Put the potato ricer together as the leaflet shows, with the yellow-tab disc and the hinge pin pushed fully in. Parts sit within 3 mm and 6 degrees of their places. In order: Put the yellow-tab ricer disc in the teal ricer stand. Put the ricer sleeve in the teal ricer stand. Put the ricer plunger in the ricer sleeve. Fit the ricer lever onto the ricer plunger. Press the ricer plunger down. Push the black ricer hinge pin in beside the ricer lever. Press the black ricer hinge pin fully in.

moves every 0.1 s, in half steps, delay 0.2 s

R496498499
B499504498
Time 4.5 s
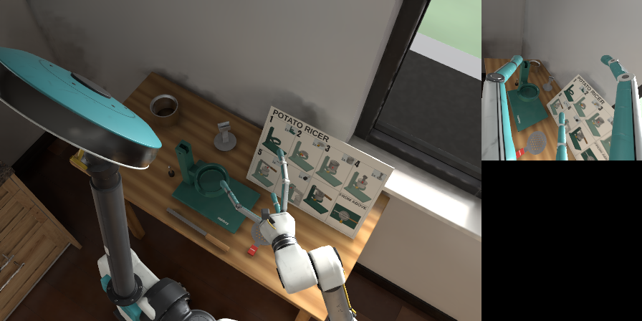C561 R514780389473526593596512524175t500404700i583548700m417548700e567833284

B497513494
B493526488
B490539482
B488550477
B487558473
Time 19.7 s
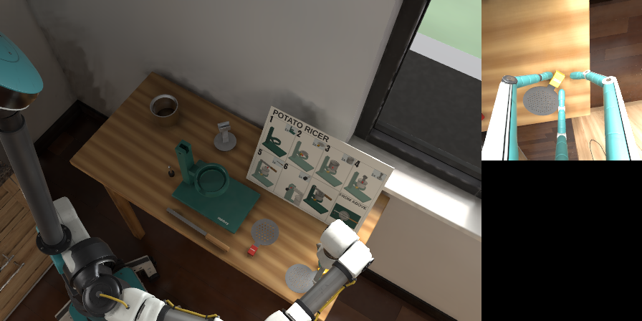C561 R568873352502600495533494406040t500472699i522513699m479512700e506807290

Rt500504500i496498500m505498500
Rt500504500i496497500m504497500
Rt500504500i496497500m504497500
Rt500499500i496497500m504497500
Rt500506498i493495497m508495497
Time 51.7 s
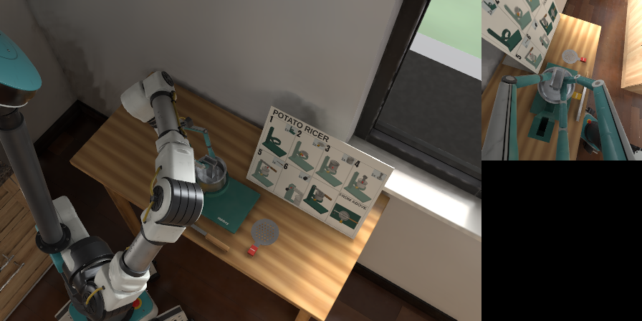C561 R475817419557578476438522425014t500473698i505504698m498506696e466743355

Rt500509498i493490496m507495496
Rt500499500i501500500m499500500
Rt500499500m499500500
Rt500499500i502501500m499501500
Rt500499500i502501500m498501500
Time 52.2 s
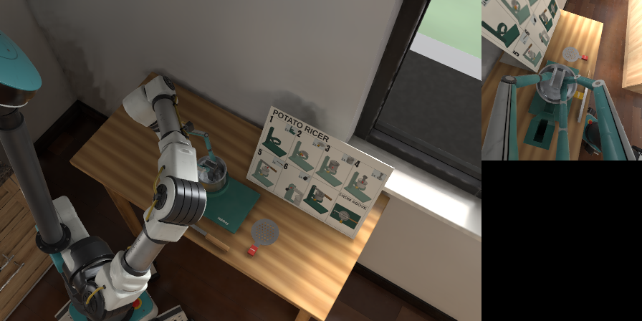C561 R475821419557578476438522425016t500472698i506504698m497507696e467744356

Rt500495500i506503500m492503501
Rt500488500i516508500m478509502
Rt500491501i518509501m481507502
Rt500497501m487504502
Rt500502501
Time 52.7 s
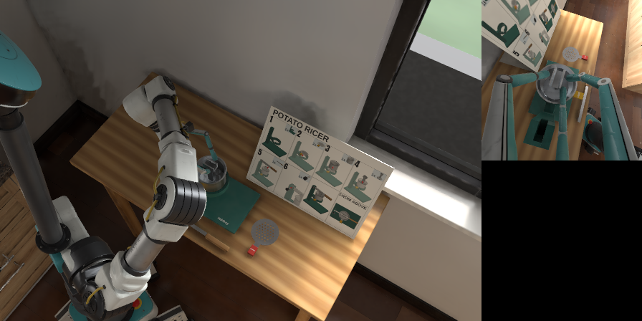C561 R475821419557579476438522425043t500461698i518511699m481514698e467744356

Rt500504500
Rt500504500
Rt500504500
Rt500504500
Rt500503500
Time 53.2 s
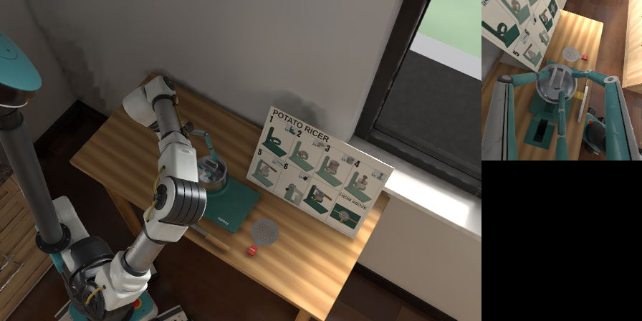C561 R475821419557579476438522425052t500464699i527515700m473515700e467744356

Rt500502500
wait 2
R490472502
R490446502500500502500t500502500i497499500m502499500
R508426487504498511500t500505500i495498500m504497500
R538428465511496524500m504497500
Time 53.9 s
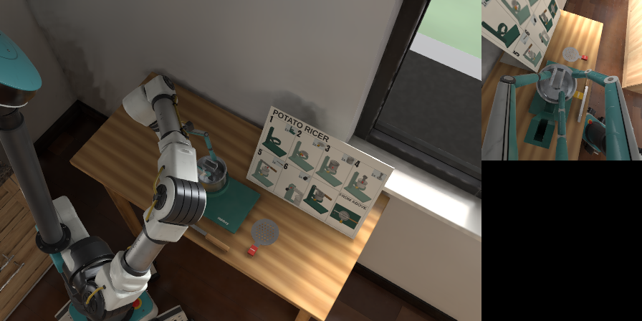C561 R475820419557579476438522425050t500468699i527515700m473515700e467744356

R578456435516494539500t500504500i497498500m504498500e593522364
R607492409519492547500t500504500i495497499m505497499e620552332
R613532392522490554500t500510497i486492496m513493496e629582313
R600564384524490556500t500501500i498499500m502499500e622608308
R566592384526490556500i505503501m496503501
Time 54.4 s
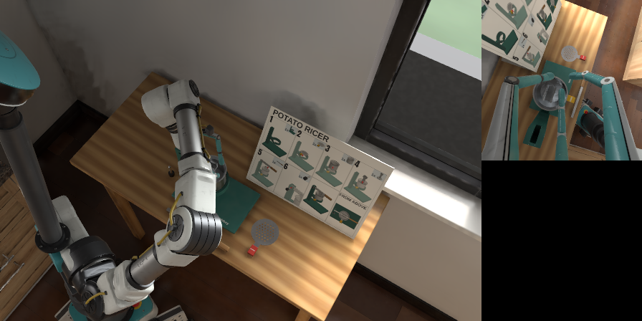C561 R485812410541590485437516424033t500476699i519511699m481511699e477745338

R524610392526490554500m493504502
R475620411526490554500i504502501
R435622432526488554500
R406618454526488554500e530622383
R387612471528490555500
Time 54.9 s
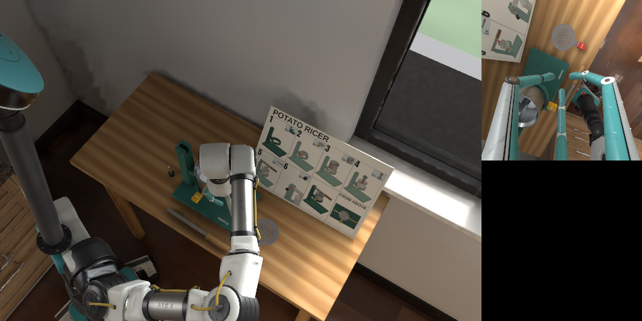C561 R492832390505600504438506422035t500476699i521512699m480512699e497767303

R381608484528490555500
R382606494529490553500
R405598502524492544500
R428586506519494533500
R457560504513498520500
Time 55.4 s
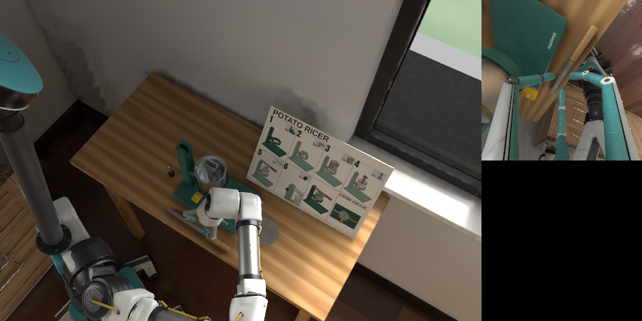C561 R468854387470593521443501418035t500476699i521512700m479512699e501789284

hold
R490512501503500505500
hold
hold
hold
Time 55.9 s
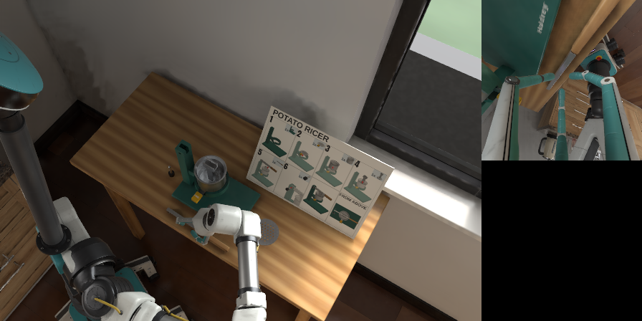C561 R461863388459587528445500417035t500476699i521512700m479512699e502800280

R496516501e500504500
R493532505500498500500e502506500
R493542505
R493538507
R493528503
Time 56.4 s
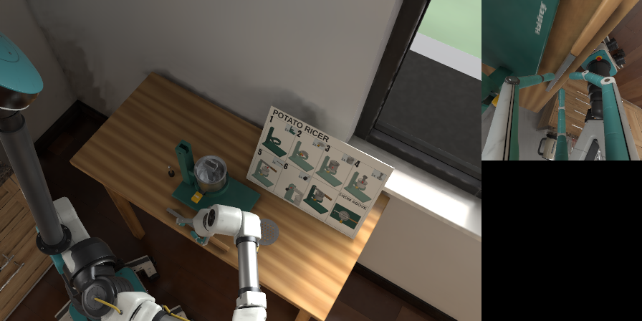C561 R460866388458587527445500416035t500476699i521512700m479512699e502800280

R493518503
R496510501
hold
hold
Rt500502500i498499500m502499500
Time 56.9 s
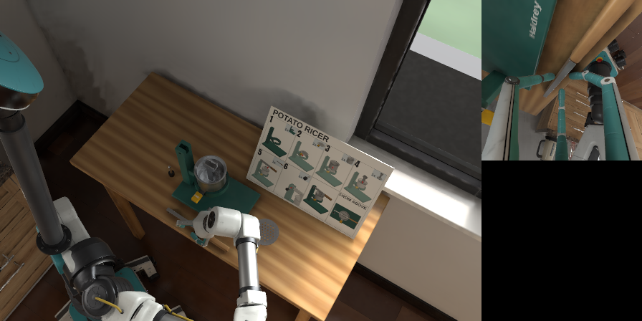C561 R460871389458587527445500416035t500476699i521512699m479512699e503801281

Rt500504500i496497500m504498500
R496500501t500504500
Rt500504500i496497500m504498500
Rt500504500i496498500m504498500
Rt500499500i496498500
Ri496498500m503498500
Ri496498500m503498500
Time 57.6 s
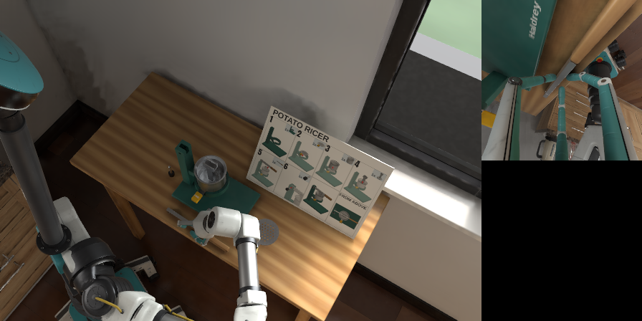C561 R460871389458587527445500416023t500481700i515508699m485509699e503801281

Ri496498500m503498500
Ri496498500m503498500
Ri496498500m503498500
Ri496498500m503498500
Ri496498500m503498500
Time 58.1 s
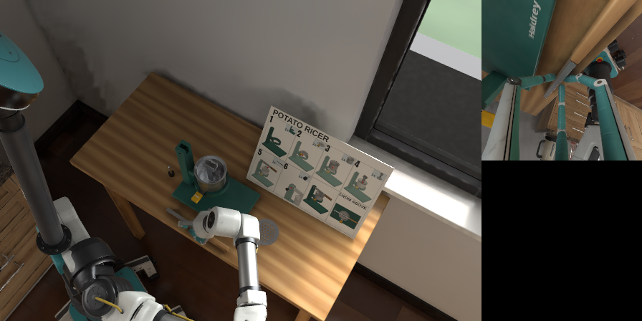C561 R460871389458587527445500416016t500479699i509505699m490506699e503801282

Ri496497500m503498500
Rm504498500
Rm504498500
Ri498499499m501500500
Rt500509497i488493494m511494495
Rt500521493i474485486m525486487
Rt500502500i495497498m505497498
Rt500514496i479488490m520489490
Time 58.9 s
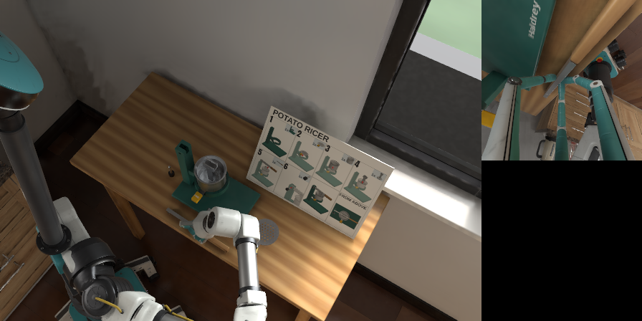C561 R460871389458587527445500416005t500482698i503502699m495502699e503801281

Rt500527489i465479478m535480479
Rt500533485i458476471m542476472
Rt500532486i459476472m541477473
hold
hold
Rm541476473
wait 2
R499470494
R500440488
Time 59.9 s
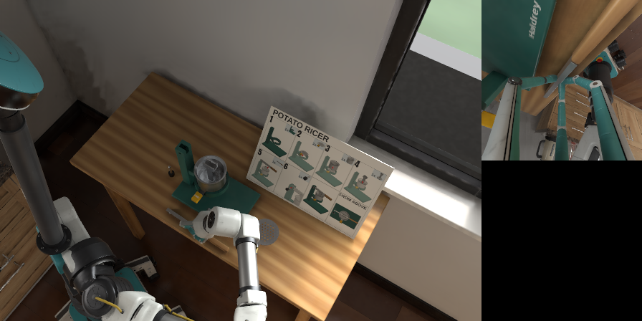C561 R460871389458587527445500416003t500484697i503502699m496502699e503801282

R505398482
R509366483t500531487e482466473
R515346494e485454492
R519338511e492444513
R522340532500498500500e500440538
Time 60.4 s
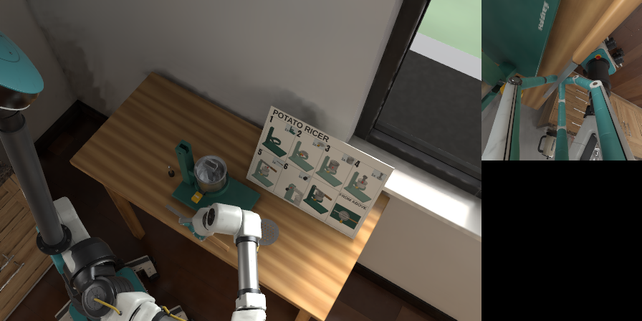C561 R461857386458587527445500416003t500484697i503502699m496502699e501799279

R525344550e504434555
R526348567e505430574
R529352577e503428585
R529358587500498500500e502430597
R532366596e499434605
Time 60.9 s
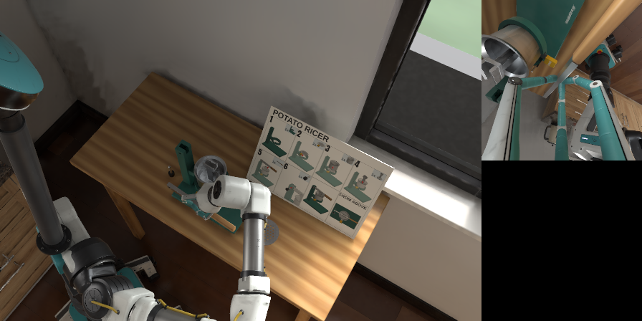C561 R466827394458587527446500416003t500484697i503502699m496502699e501786286

R535380606502498500500e495440615
R534402608
R527454591
R519502563
R509524534
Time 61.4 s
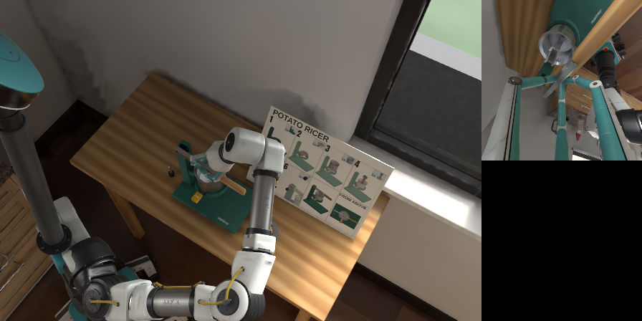C561 R474804413457586526447499415003t500484697i503502699m496502699e500773308

R504520513
hold
hold
hold
hold
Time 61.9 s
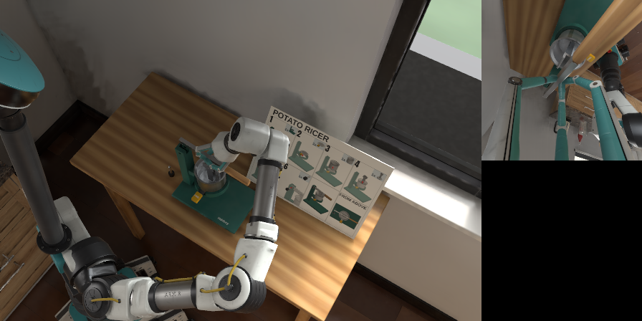C561 R476807419457586527447500415003t500484697i503502699m496502699e501773315

hold
R497506504494496501500
R499518508488492502500
R499528510
R497532508
R495530503496498499500
R492528499
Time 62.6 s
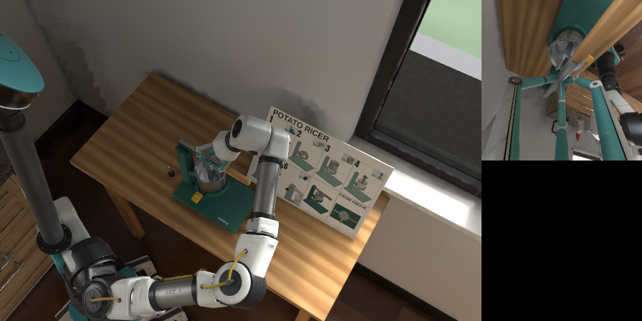C561 R476809419456587522449496414003t500484697i503502699m496502699e501773318

R494522501
R493518503m540477473
Rt500524491i470482481m529483482
Rt500510498i493495494m507496495
Rt500500502i510505500m490505501
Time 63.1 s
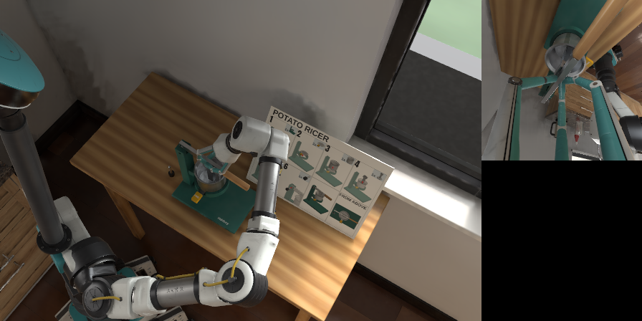C561 R476815420455587520450494414003t500484697i503502699m497502699e502775319

Rt500499502i512506500m489505501
R496500499i511504502m490504502
Ri510504502
Rt500500501i510504503
Ri511504503
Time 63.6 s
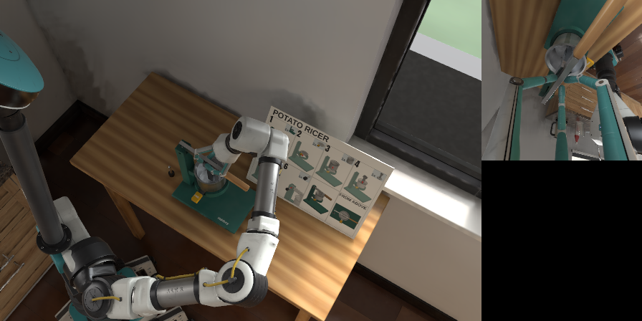C561 R476815420455587520450494414017t500482700i509506697m486508699e502775319

Ri512504504
Ri512504504
Rt500501499i513505504
Ri514505504
Ri515505505
Ri516506505
Ri508502504m503498500
Ri501499502m505497500
R496504499i499499502m505497500
Ri499498502m505497500
R496502501i499498501m505497500
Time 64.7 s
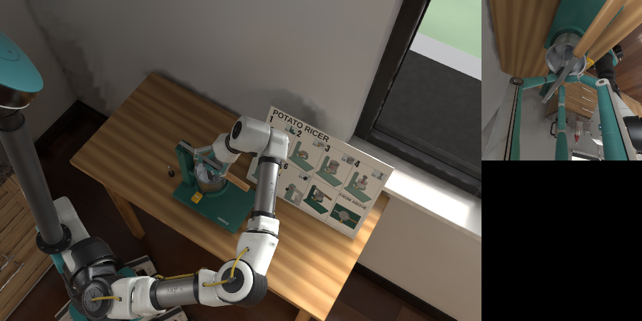C561 R476815420455587520450494414017t500482700i510507698m488507700e502775319

Ri498497501m505497500
Ri498497501m505497500
Ri501499500m502498499
Rt500515495i486491493m517489491
Rt500527489i471482483m532481481
Rt500536484i461476474m541475472
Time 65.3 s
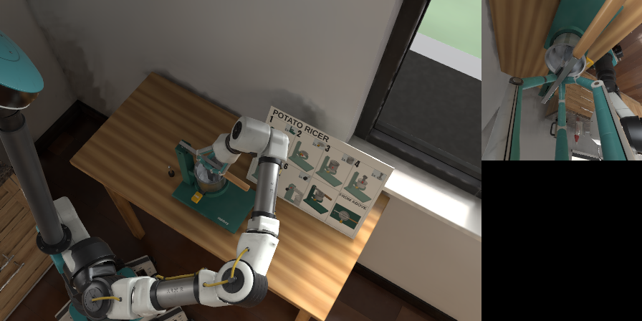C561 R476815420455587520450494414009t500482700i505504699m494504701e502775319

R498496498498500498500t500527489i469481481m533480480
R498494498496502497500t500523492i473483485m529482483
R501492496495502495500
R501490496
R501490496497500495500t500527490i469481482m533479480
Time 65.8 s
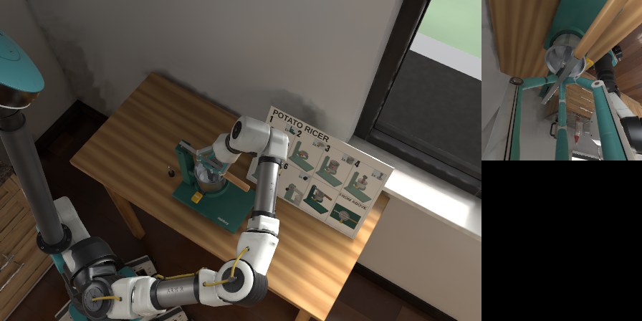C561 R476816420456588520450494414004t500485698i504504698m496504699e502775319

Rt500530487i466479478m537477476
R498494500t500533485i462477475m540475473
hold
hold
R496496501499500496500e495490503
